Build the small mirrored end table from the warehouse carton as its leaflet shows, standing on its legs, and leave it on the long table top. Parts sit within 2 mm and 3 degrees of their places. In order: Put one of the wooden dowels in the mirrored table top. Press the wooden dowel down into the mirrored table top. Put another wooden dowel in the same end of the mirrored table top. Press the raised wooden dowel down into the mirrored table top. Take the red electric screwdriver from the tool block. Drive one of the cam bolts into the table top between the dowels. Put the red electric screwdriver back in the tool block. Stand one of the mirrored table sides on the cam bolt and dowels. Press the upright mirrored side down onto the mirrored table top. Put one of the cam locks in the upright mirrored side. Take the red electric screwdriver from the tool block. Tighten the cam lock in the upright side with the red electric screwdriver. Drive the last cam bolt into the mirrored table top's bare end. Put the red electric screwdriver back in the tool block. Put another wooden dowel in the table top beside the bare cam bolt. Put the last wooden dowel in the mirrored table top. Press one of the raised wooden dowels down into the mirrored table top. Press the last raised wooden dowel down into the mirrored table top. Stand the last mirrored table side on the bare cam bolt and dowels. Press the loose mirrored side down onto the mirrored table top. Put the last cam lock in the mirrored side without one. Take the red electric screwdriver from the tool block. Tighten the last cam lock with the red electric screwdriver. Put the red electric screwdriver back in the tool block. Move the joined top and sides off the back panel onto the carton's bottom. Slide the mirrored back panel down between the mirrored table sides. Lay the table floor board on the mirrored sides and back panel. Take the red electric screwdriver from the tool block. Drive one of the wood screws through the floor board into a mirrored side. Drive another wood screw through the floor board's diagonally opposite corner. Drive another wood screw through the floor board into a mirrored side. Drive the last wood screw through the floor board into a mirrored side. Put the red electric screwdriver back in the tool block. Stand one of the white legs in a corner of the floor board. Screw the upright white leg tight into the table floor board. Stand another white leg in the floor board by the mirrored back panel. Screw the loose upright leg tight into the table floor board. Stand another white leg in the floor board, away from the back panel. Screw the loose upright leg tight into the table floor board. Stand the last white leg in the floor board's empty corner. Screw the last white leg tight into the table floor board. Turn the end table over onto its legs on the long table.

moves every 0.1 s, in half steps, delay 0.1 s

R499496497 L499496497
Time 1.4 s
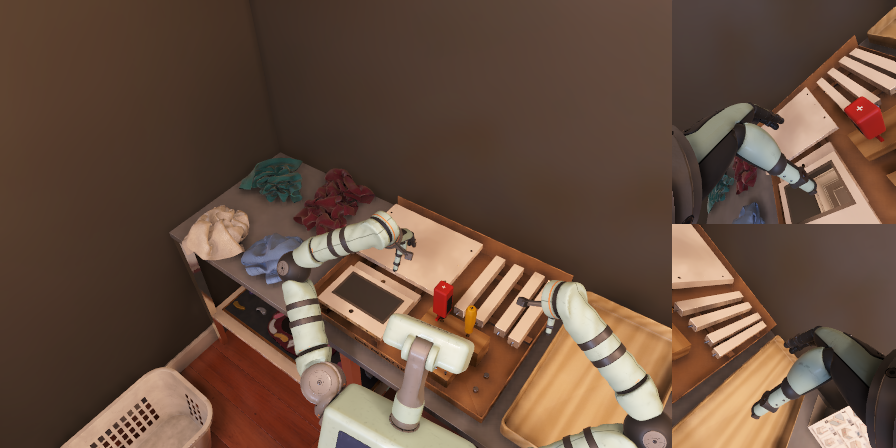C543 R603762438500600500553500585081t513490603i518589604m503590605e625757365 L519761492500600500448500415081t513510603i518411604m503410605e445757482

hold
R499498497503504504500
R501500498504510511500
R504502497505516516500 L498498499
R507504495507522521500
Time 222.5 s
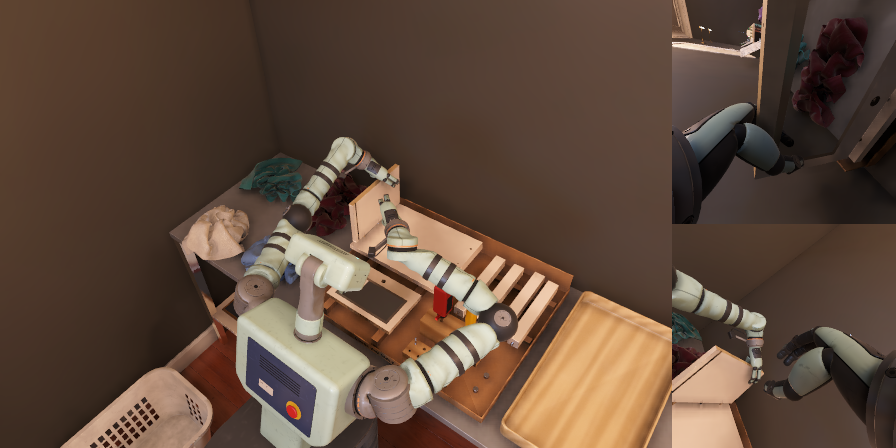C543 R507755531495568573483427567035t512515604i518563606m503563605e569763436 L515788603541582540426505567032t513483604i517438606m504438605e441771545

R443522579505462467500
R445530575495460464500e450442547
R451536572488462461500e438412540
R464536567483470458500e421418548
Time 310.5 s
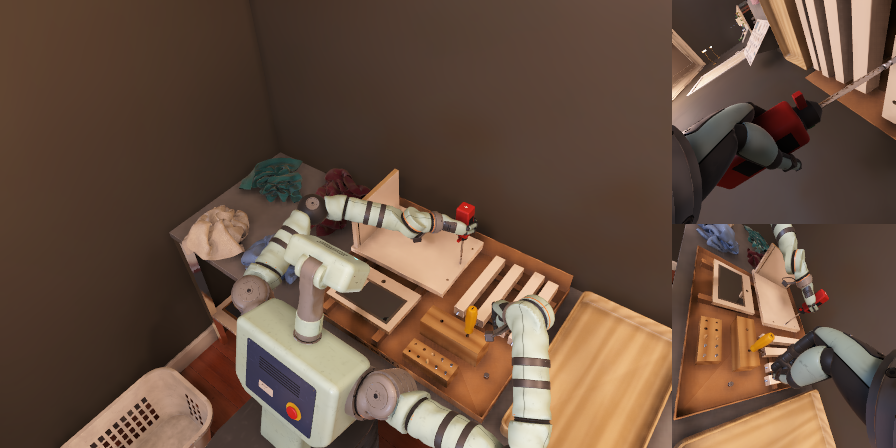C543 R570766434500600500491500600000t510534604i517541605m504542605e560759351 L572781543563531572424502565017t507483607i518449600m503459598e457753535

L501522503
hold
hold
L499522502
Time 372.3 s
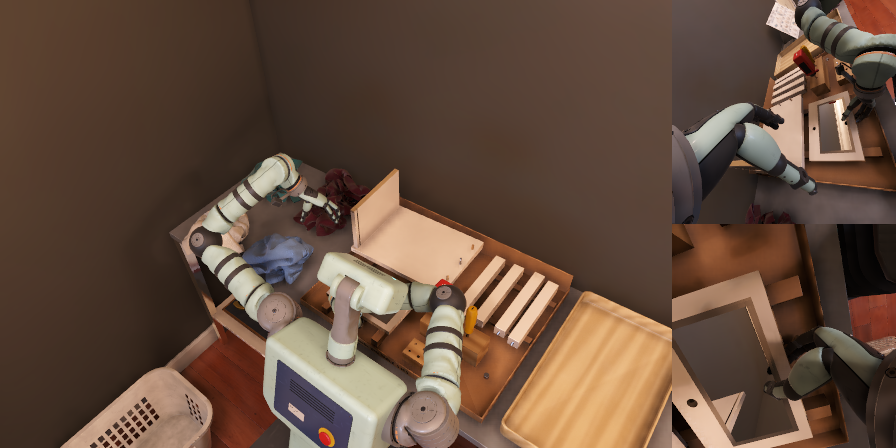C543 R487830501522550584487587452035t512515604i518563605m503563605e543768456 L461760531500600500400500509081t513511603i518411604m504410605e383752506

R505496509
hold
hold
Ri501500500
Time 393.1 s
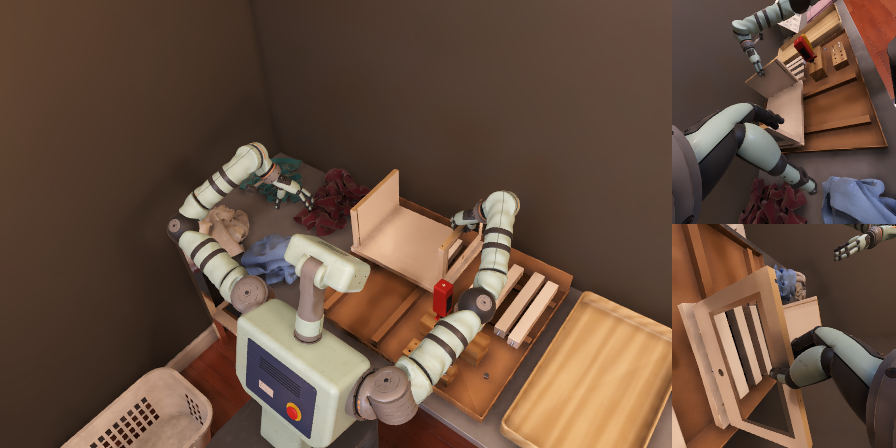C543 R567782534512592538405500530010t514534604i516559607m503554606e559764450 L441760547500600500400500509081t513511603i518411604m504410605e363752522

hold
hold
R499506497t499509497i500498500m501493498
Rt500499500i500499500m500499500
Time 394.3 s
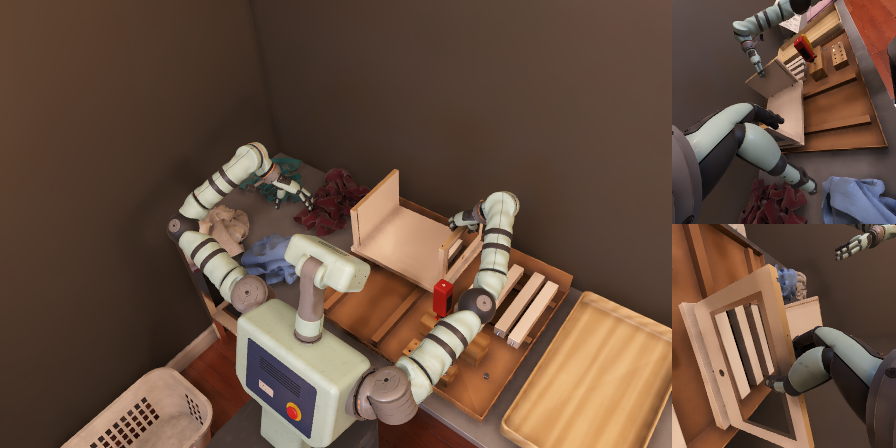C543 R567783534512592538405500530032t513519605i517565606m503562605e560765449 L441760547500600500400500509081t513511603i518411604m504410605e363752522

Ri501497500
hold
R499498497
R501498498501502498500
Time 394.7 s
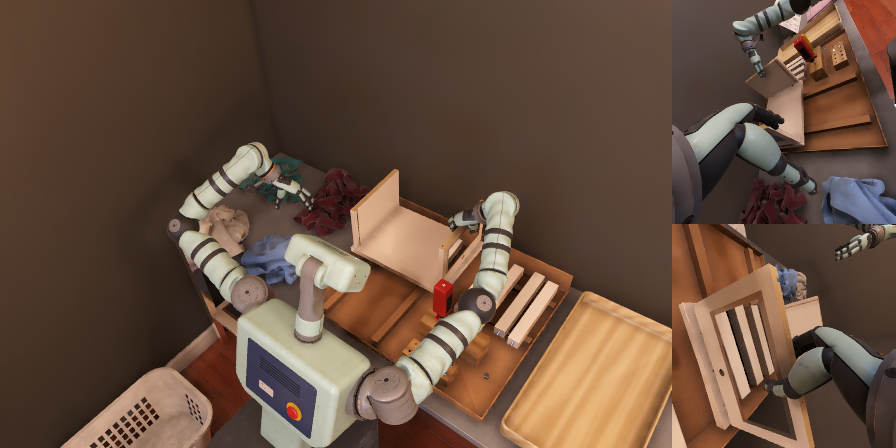C543 R567783534512592538405500530033t513517604i518562606m504562605e560765449 L441760547500600500400500509081t513511603i518411604m504410605e363752522

R506500505504506497500
R513504515507512499500
R516506521512518499500
R518508522513518497500
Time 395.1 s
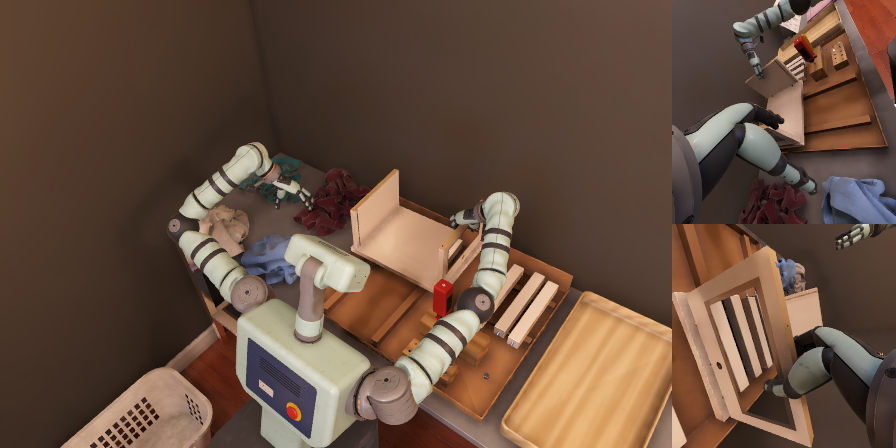C543 R569784537515590540407500536033t513517604i518562606m504562605e559765450 L441760547500600500400500509081t513511603i518411604m504410605e363752522

R518508522511518496500
R517506524511518496500
R517506524513518495500
R517508524513518495500
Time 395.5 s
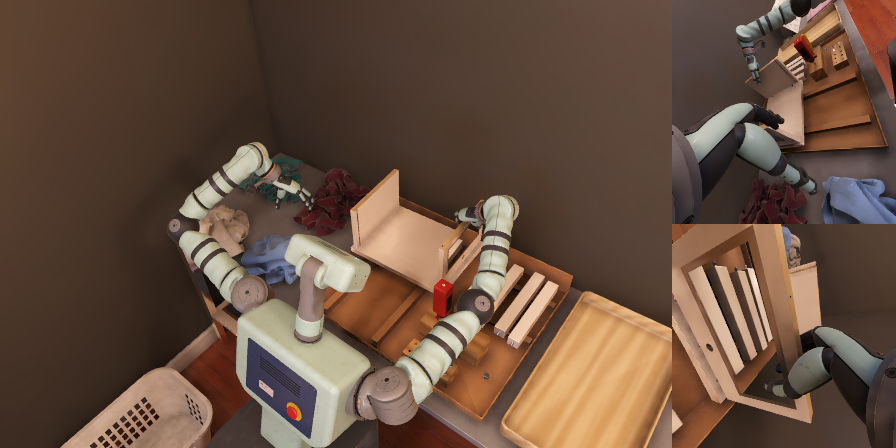C543 R574786544523586545413499549033t513517604i518562606m504562605e559767451 L441760547500600500400500509081t513511603i518411604m504410605e363752522

R516506521511518496500
R513504518510514498500
R509502509508510497500
R504500502
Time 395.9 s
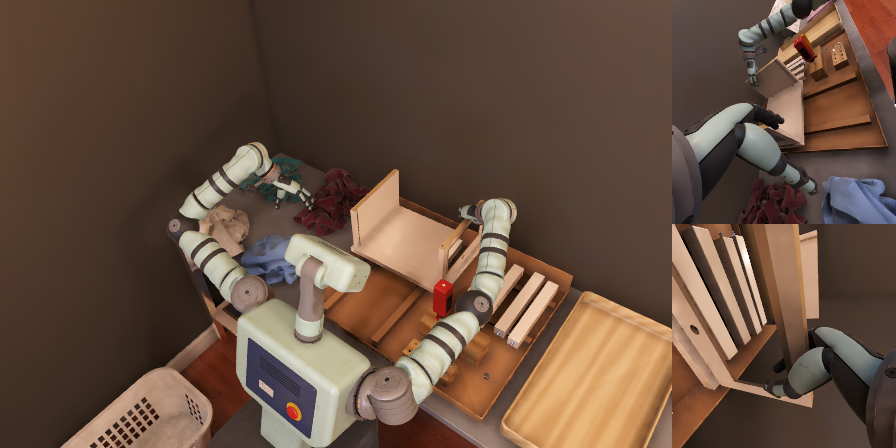C543 R578787549530582548419496558033t513517604i518562606m504562605e559769451 L441760547500600500400500509081t513511603i518411604m504410605e363752522

hold
R498496495
hold
hold
L516498490506504501500t500497501i500503501m500503500
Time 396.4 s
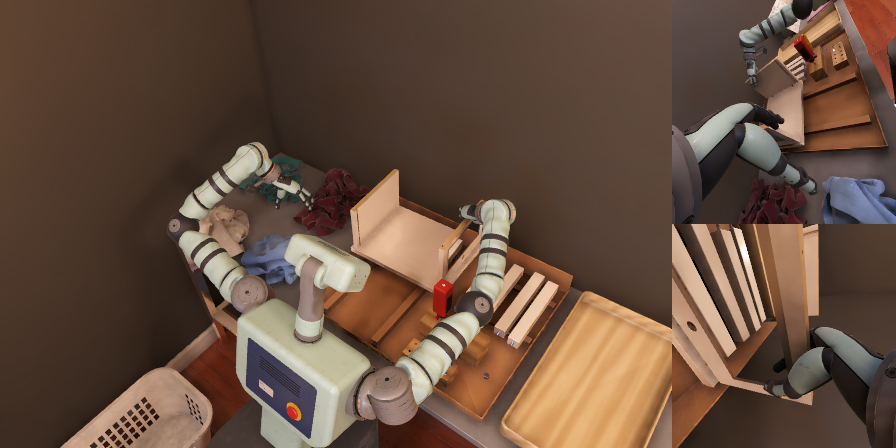C543 R578788550532582548420496559033t513517604i518562606m504562605e559770451 L441760547500600500400500509081t513511603i518411604m504410605e363752522

L536498482513508504500t500492501i500508501m500509500
L561498472520514505500t500489501i500512501m500513500
L582500465527520504500t499488500i500511500m500513500
L596504460529524501500t499488500i500510499m500512500
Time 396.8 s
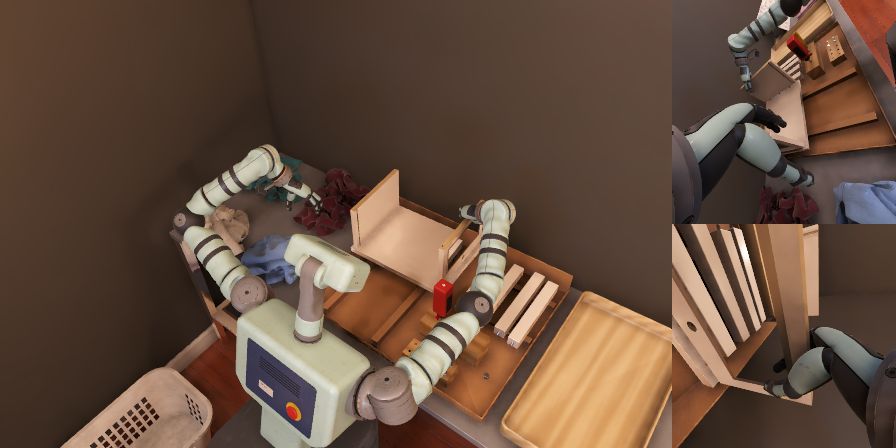C543 R578788550532582548420496559033t513517604i518562606m504562605e559770451 L451760544497599511402495517068t513502605i518422606m504421605e367750526

L599506458526526497500t500488500i500510500m500512500
L599506458522526495500t500488500i500511500m500511500
L601508459519524494500t501485499i500509500m500504500e578478532
L600510460516524490500t500499500i500501500m500501500e578482527
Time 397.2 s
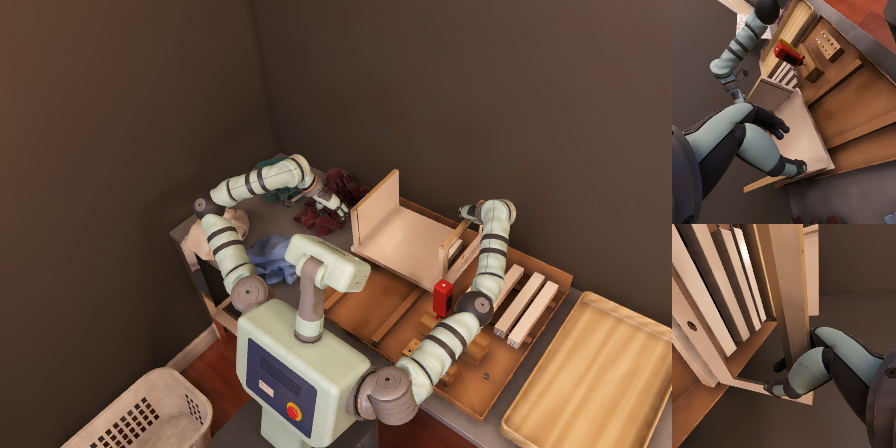C543 R578788550532582548420496559033t513517604i518562606m504562605e559770451 L473762536501595530406491534041t513488605i518434606m504435605e382745534

L599512462513524487500t500499500i500502500m500502500e579490526
L600512465510524485500t501483496i500514497m500508498e582496523
L599512467507524486500t500499500i500502500m500502500
L600512469504522484500
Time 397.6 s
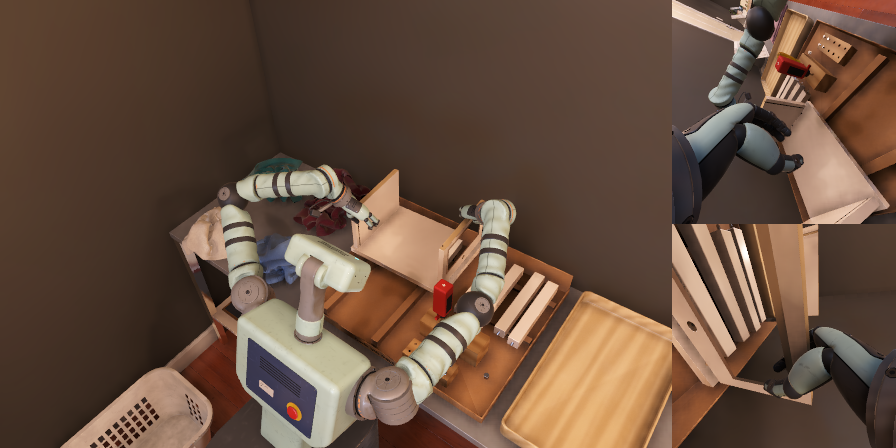C543 R578788550532582548420496559033t513517604i518562606m504562605e559770451 L496765529515592537413494549023t513477603i518443604m504439604e399741539

L601512472503520481500m500498501
L600514474501518480500
L602514475498518481500
L602514475495516479500
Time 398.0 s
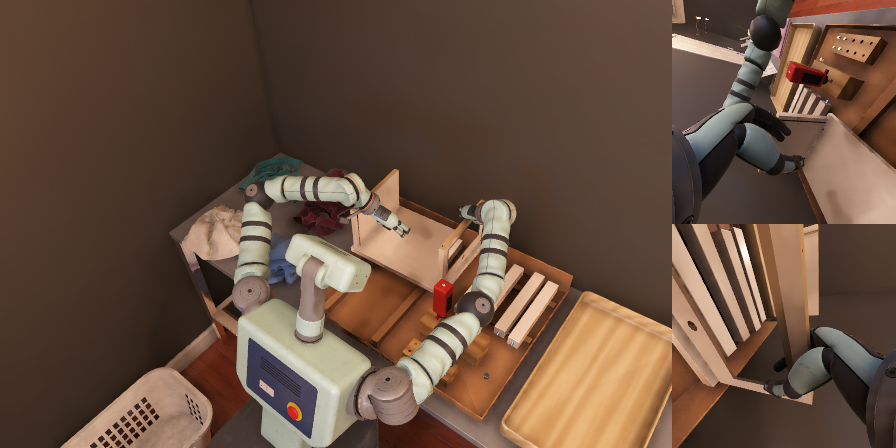C543 R578788550532582548420496559033t513517604i518562606m504562605e559770451 L519769523531589534421504562033t513483604i518438605m504437605e417744543

L600514478493514479500e582538501
L594514482492512480500e575540497
L585518486493510483500e570544494
L565524494495506487500
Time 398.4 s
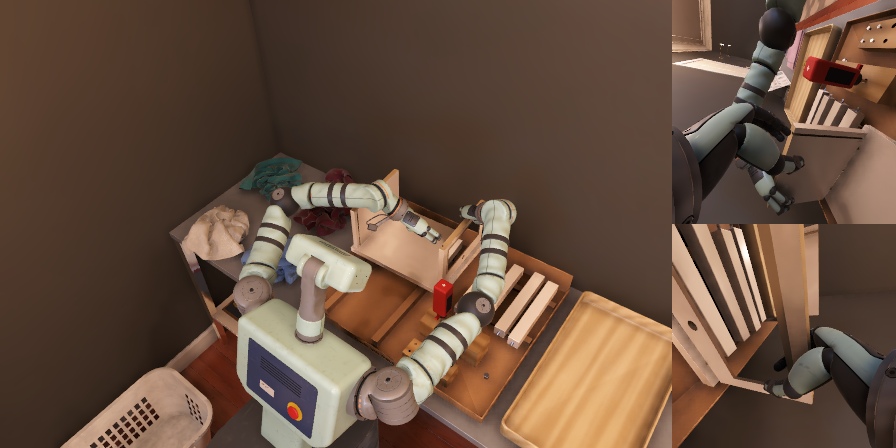C543 R578788550532582548420496559033t513517604i518562606m504562605e559770451 L543773518547585524431519570033t513484604i518438605m504437605e439753542

L544530502497502492500
L530532506
L524534510499500497500
L520534510
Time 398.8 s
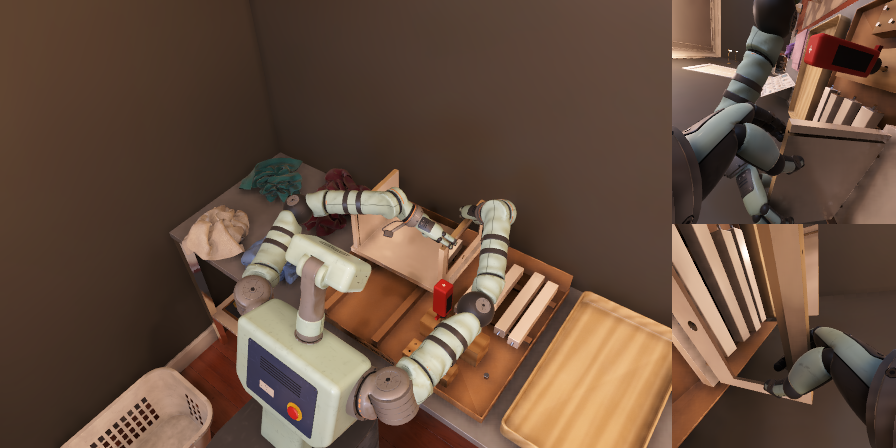C543 R578788550532582548420496559033t513517604i518562606m504562605e559770451 L552781519550584522432522570034t513484604i518437605m504437605e445760542

L517530506
L513522504
L508512502
L502504501
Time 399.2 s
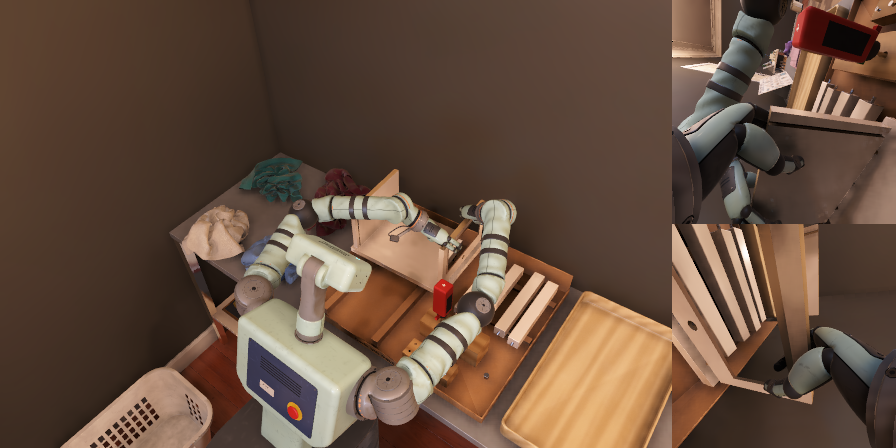C543 R578788550532582548420496559033t513517604i518562606m504562605e559770451 L555786521550584522432522570034t513484604i518437605m504437605e448764541

hold
hold
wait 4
L496498500
hold
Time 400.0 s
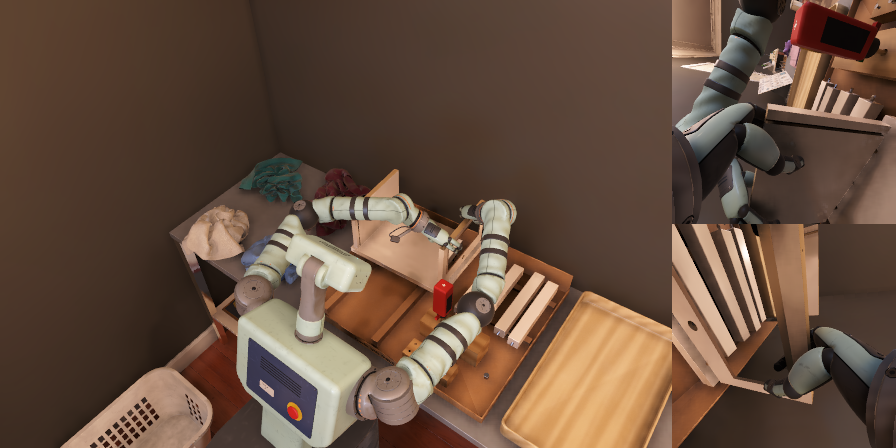C543 R578788550532582548420496559033t513517604i518562606m504562605e559770451 L555786521550584522432522570034t513484604i518437605m504437605e448764541

L496496498
hold
hold
Rt500503500i500496500m500497500 Lt500497500i500503500m500503500
Rt500505500i500493500m500495500 Lt500494500i500505500m500505500
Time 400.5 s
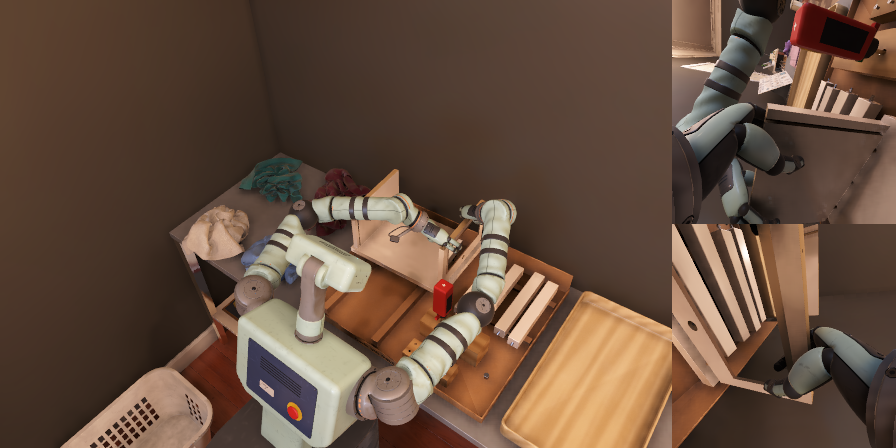C543 R578788550532582548420496559033t513517604i518562606m504562605e559770451 L555786521550584522432522570034t513484604i518437605m504438605e447764541

Ri500493500m500495500 Li500506500
Rt500504500i500493500m500495500 Lt500495500i500506500m500505500
Rt500504500i500493500m500495500 Lt500496500i500506500m500505500
Rt500504500i500493500m500495500 Lt500496500i500506500m500505500
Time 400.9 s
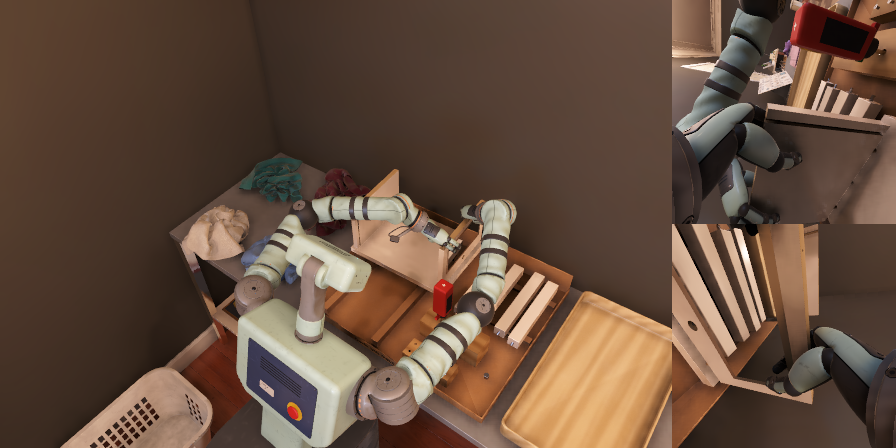C543 R578788550532582548420496559020t513522605i518554606m504556605e559770451 L555786521550584522432522570021t513478604i518444606m504443605e447764541

Rt499504500i500498499m500495500 Lt500496500i500501500m500505500
Rt499505500m500495500 Lt500496500i500499500m500505500
Rt500505500m500499500 Lt500501500m500505500
Rt501509497i499490497m500496498 Lt501481493i499516495m500506497
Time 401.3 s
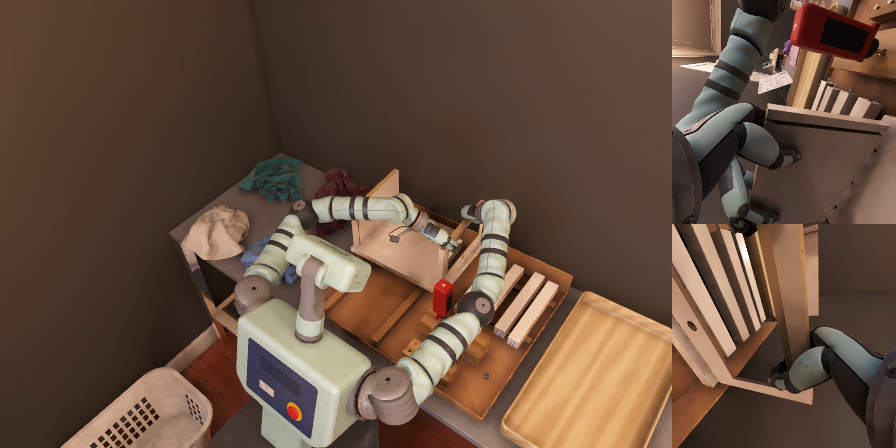C543 R578788550532582548420496559014t513526605i518552606m504552606e559770451 L555786521550584522432522570015t513475605i518446606m504448606e447764541

Rt504529486i498477490m500489494 Lt505463479i499529486m500512493
Rt507543470i498466480m501481489 Lt508453464i499534478m501518489
Rt508545465i497464477m501480489 Lt508455466i499533479
Rt508545465m502480489 Lt508455466m502518490
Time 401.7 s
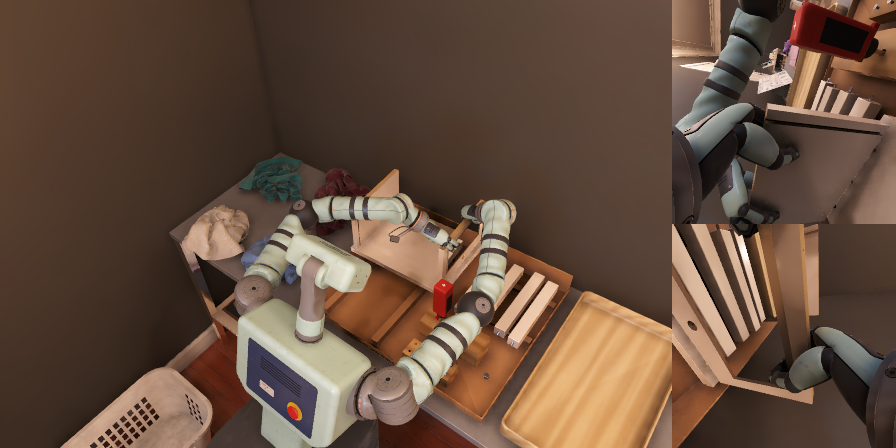C543 R578788550532582548420496559009t513529604i518550605m502551605e559770451 L555787521550584522432522570009t513472604i517450605m501449605e447764541

Ri497464476
hold
Lt507459472i499530482m502516491
Lt505464478i499526486m501514493
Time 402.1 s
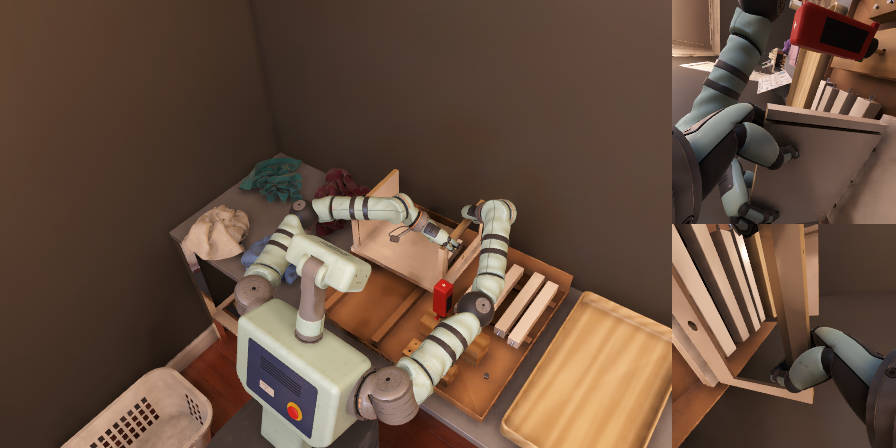C543 R578788550532582548420496559009t513529604i518550606m503551605e559770451 L555786521550584522432522570009t513471604i517450605m503449605e447764541

Lt504466480i499525487m501513493
hold
R495496497500500500500
Lt505461476i499528485m499515492
Lt507458471i499531482m499517491
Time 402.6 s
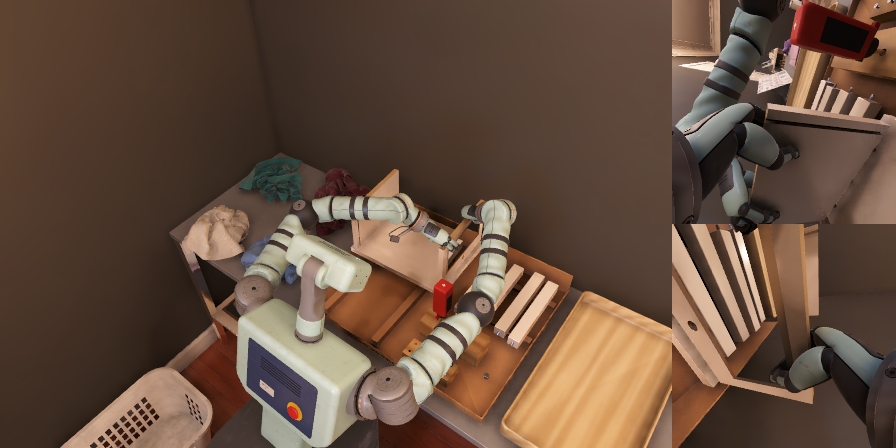C543 R578788550531582548420496559009t513529604i518550605m503551605e559770451 L555786521550584523432522570010t513472604i517450605m505449605e447764541

Lt508455466i498533479m500518490
R497496496 Lt507459472i499530482m502516491
Lt505464478i499526486m500514493
L497498496t505461476i498528485m500515492
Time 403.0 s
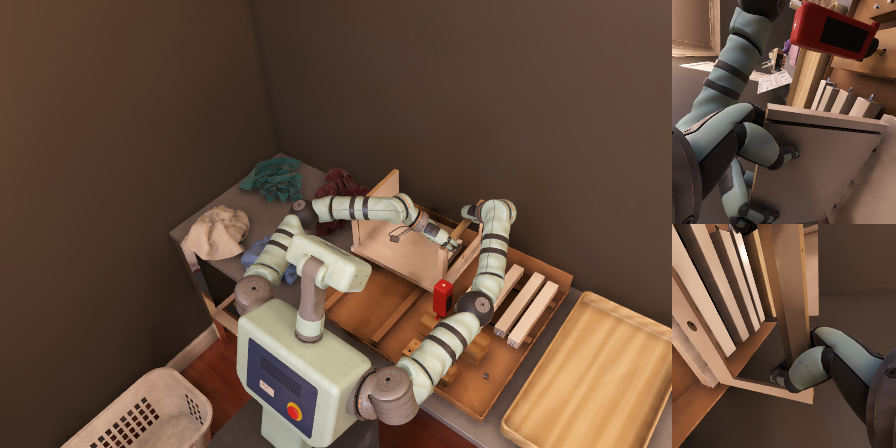C543 R578788550531582548419496559009t513529604i518550605m503551605e559770451 L555786521550584523432522570009t513472604i518450605m504449605e447764541

R497498496 Lt505460475i499528484
R496500496 L497500496t505463478i499526486m500514493
R496504496 L497504496t506459473i498529483m498516491
R497506496 L497506496t507456468i499532480m498517490
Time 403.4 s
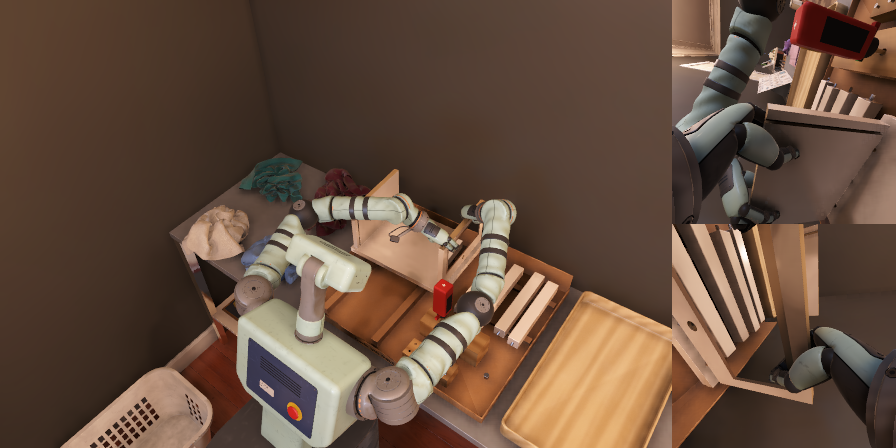C543 R578788550531582548420496559009t513529604i518550605m503550605e559770451 L555786521550584523432522570010t513472604i517450605m506449605e447764541

R497508496 L499508497t508455465i498533478m499518489
R499510497 L499510497t508455466
R499512497 L499510497
R497512496 L499512497
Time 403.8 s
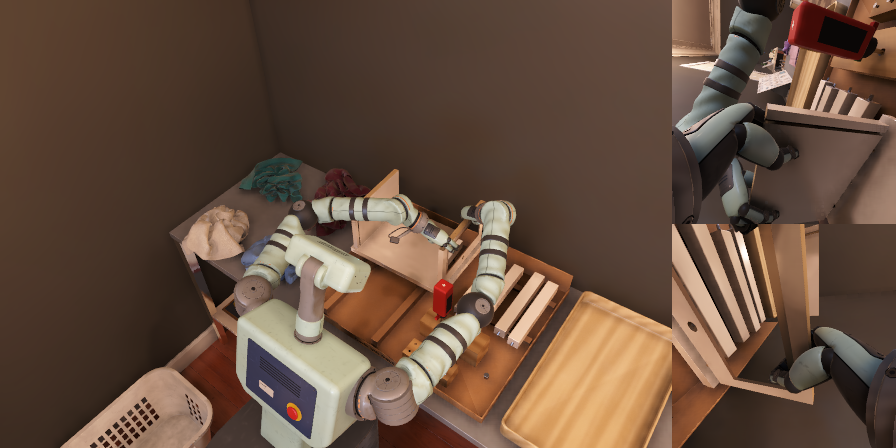C543 R578788550531582549420496559009t512529604i518550605m503550605e559770451 L555787521550584523432522569009t513472603i518450605m505449605e447764541

R498514499 L498512499
R498516499 L498514499
R499516497 L499516497
R498518499 L499518497
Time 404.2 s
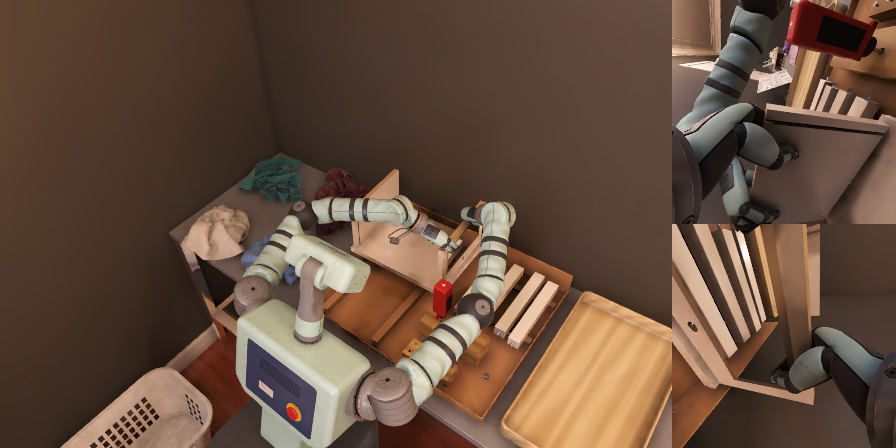C543 R578789549532581549420495559009t511529604i518550605m503550605e559771451 L555788521550584523431522569009t512472603i518450605m506449605e447765541

R498520499 L498518499
R498522499 L499520497t509455465m499517490
R498522499 L499522497
R498524499 L498522499
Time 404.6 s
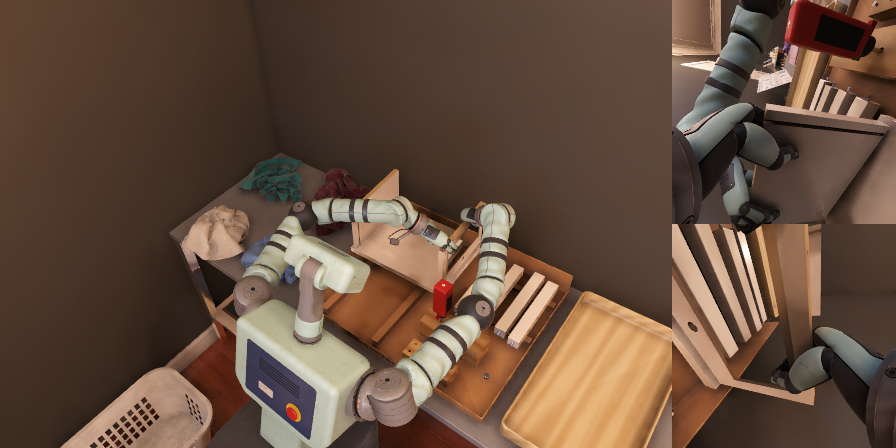C543 R578790549532581549420495560009t511528604i518549605m502550605e560772450 L555789521550584523431522569009t512472603i518450605m504449605e447766542

R498524499 L500522500
R500526500 L500524500
R500528500 L500526500
R500528500 L500526500
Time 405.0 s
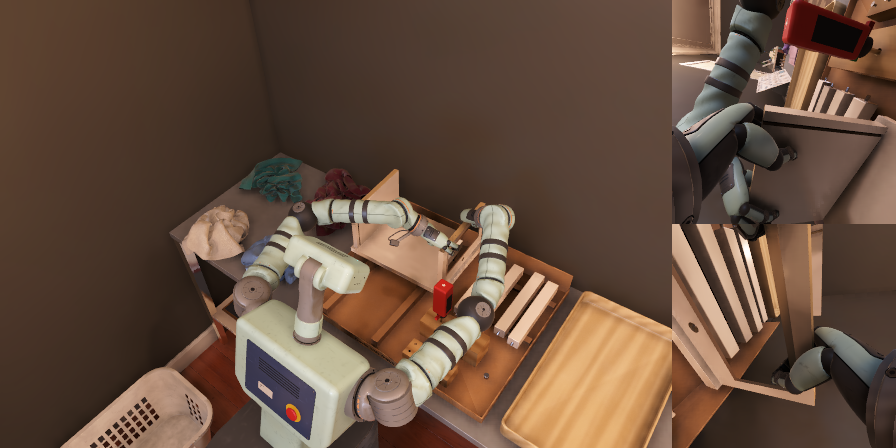C543 R578791549532581549420495560009t509528603i518549605m502550605e560773450 L554790521550584523431522569009t510471603i517450605m500449604e447766542

R500530500 L502528501
R502530501 L502530501
R501530503
R501530503 L502528501
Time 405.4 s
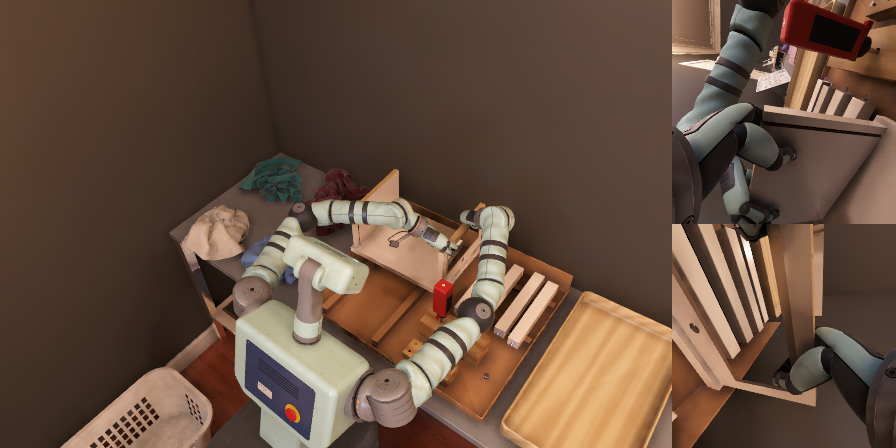C543 R577792549532581549420495560009t508528603i518549605m502550605e560774450 L554790521550584523431522569009t509471603i517450605m500449604e447767542

L502528501
hold
hold
hold
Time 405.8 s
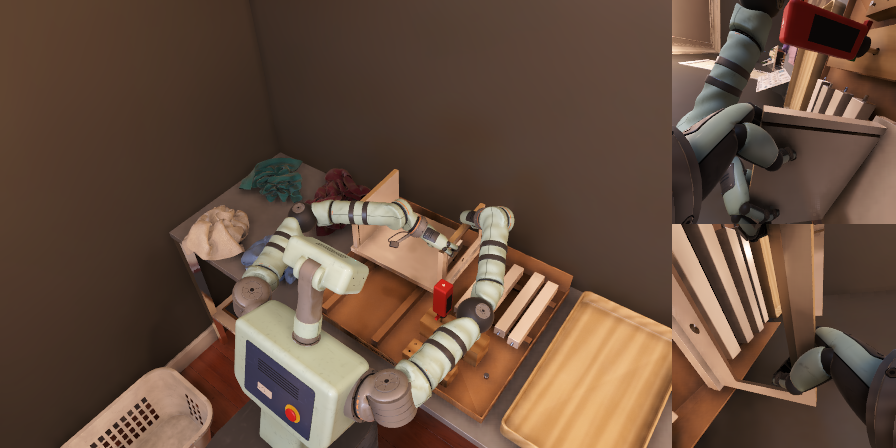C543 R577792549532581549420495560009t508528603i518549605m502550605e560774450 L554791520549584523431522568009t509471603i517450605m500449604e447767542

hold
hold
hold
R502530501 L502528501
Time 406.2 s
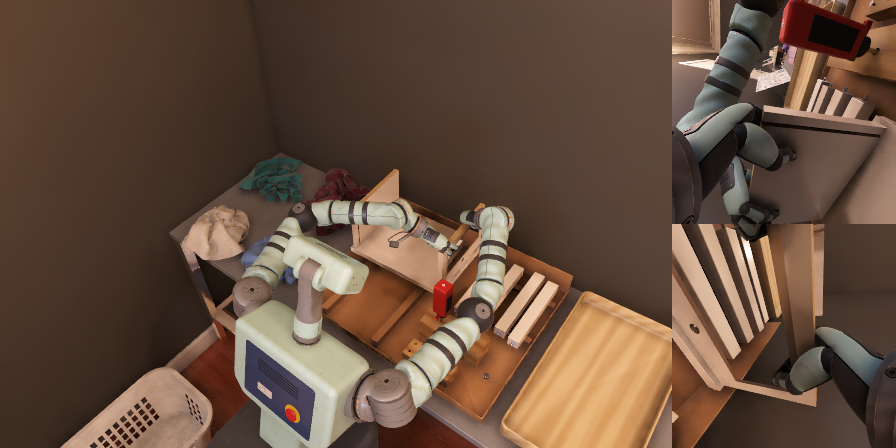C543 R577792549532581549420495560009t508528603i518549605m502550605e560774450 L554791520549584523431522569009t509471603i517450605m500449604e447767542

R502532501 L502530501
R503534504 L502532501
R503536504
L503532504
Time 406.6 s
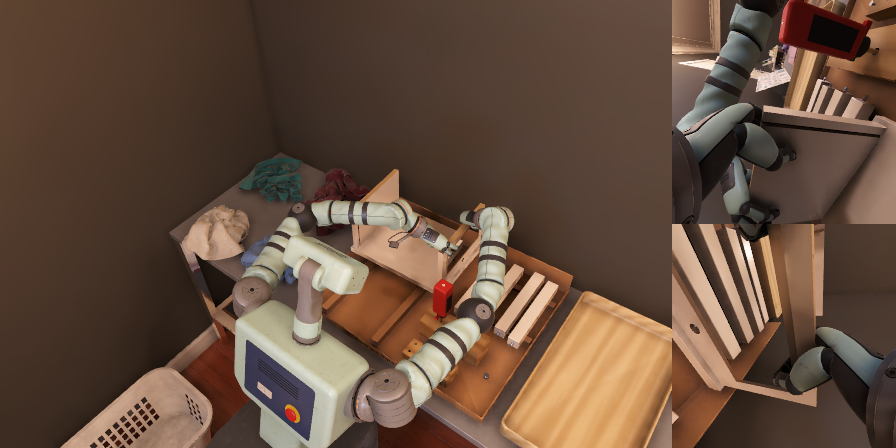C543 R577792549532581549420495560009t507528603i518549605m502550605e560774450 L554791520549584523431522568009t509471603i517450605m500449604e447767542

hold
hold
hold
hold
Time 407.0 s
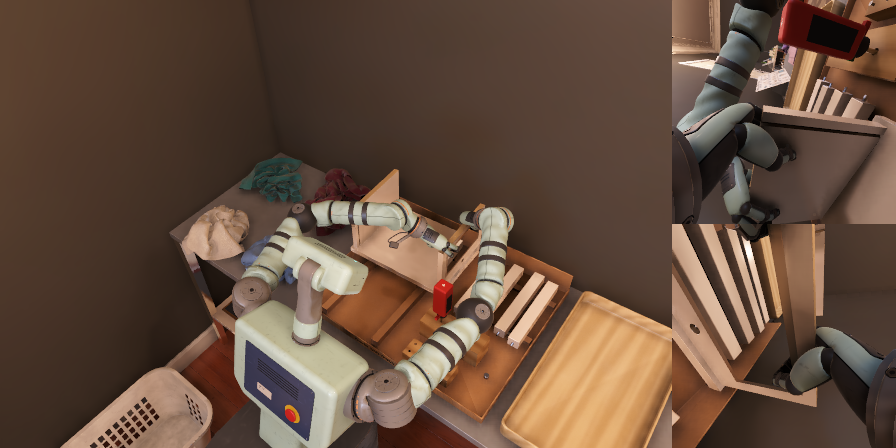C543 R577793549532581549420495560009t507528603i517549605m502550605e560774450 L554791520549584523431522568009t509471603i517450605m500449604e447767542

hold
R503534504
R503536504 L504532502
L504534502
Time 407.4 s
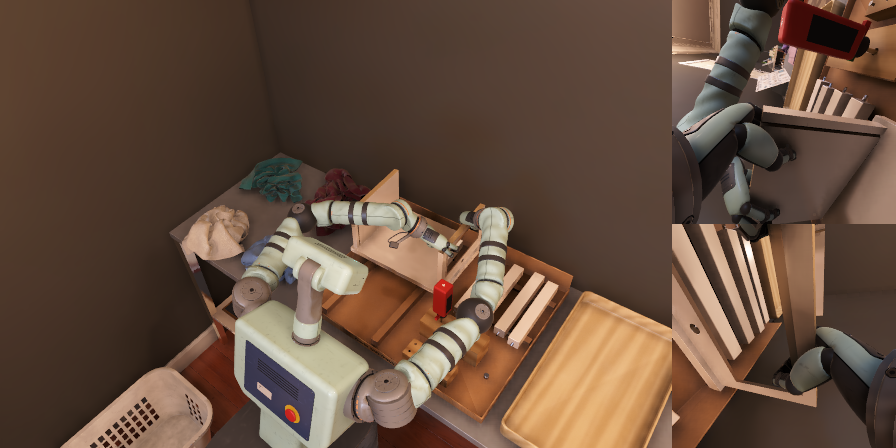C543 R577793549532581549420495560009t507528603i517549605m502549605e560774450 L554791520549584523431522568009t509471603i517450605m500449604e447767542

R505538503
R505540503 L503536504
hold
R504540504
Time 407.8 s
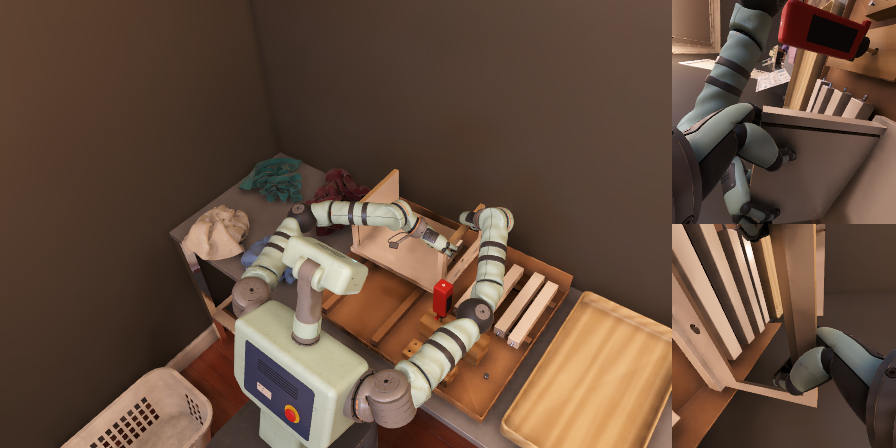C543 R577793549532581549420495560009t507528603i517548605m503549605e560775450 L554791520550584523430522568009t508471603i517450605m500449604e447767542

hold
hold
hold
hold
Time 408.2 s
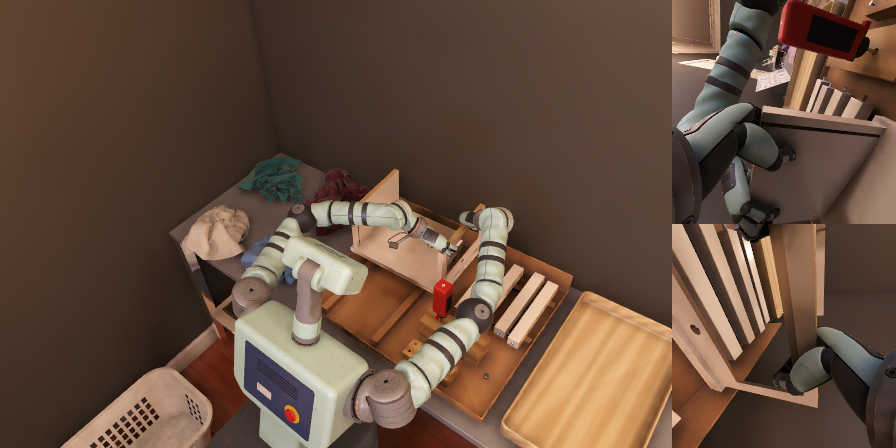C543 R577793549532582549421495561009t507527603i517548605m503549604e560774450 L554791520549584523430522568009t508471603i517450605m500449604e447767542

R504532504t507528488i499481491m501491496 L504528504t506473488i499519492m503510496e499512502
R504524504t500501500i500499500m500499500 L504522504t500501500i500501500m500501500
R504514504t500499500i500501500m500501500 L503514504i499499500m500499500
R505506503t501499500i500502500m500502500 L503504504t500501500i498498500m499498500
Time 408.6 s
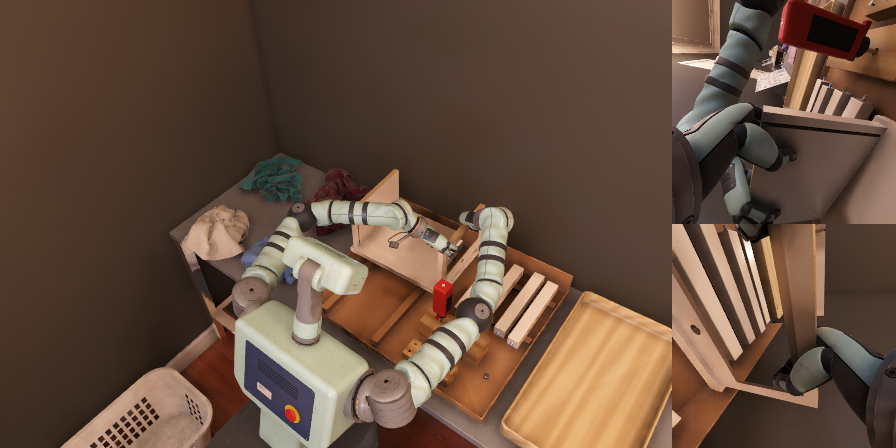C543 R577793549531582548420495560011t506526603i517549605m502549605e560774450 L554791520549584523431522569011t508472603i519450605m500449604e447766542

R504498502t501500500i500502500m500502500 L501494503t501500500i499498500m499498500
R503494499t500499499i500502500m500503500 L499492502t500501500i500498500m499497500
Rt502493500i500508500m500508500 Lt502508500i500492500m501492500
Rt504490500i500511500m500512500 Lt503511500i500488499m501491500
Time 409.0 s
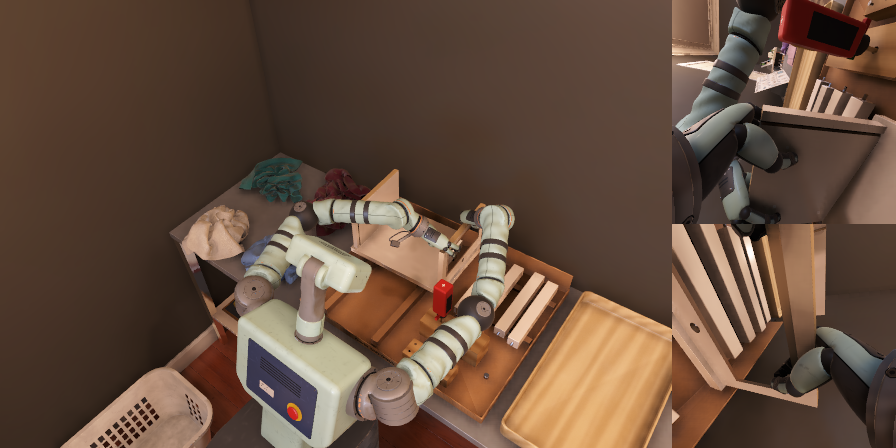C543 R578793550532582548420496560016t507524604i517552605m502552605e560773451 L555791521549584523432522570017t509475604i517446605m499446605e447766542

Rt505492501m501509500 Lt504509501i500488499m503493501
Rt504497501 Lt502504501i500495500
L498502499t501500501i500501501m503499501
Lt501499500m502500500
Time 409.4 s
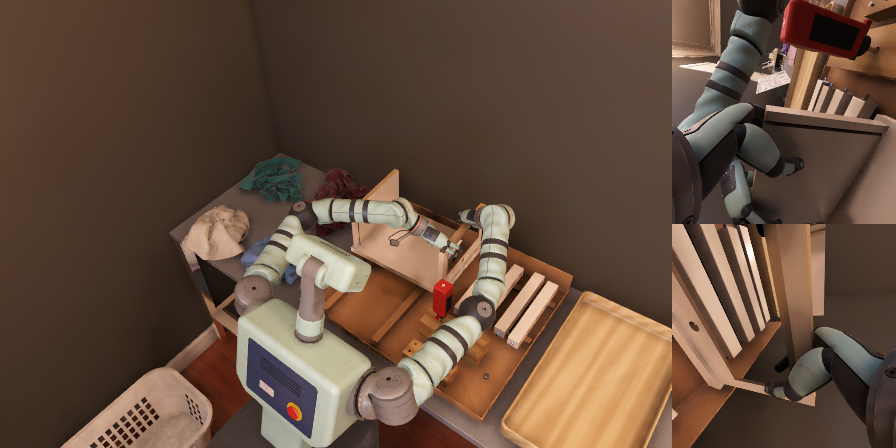C543 R578792550532582548420496559035t512515604i517562606m503563605e560773450 L555790521550584522432522570037t512485604i517434605m502437605e447765542

hold
hold
hold
hold
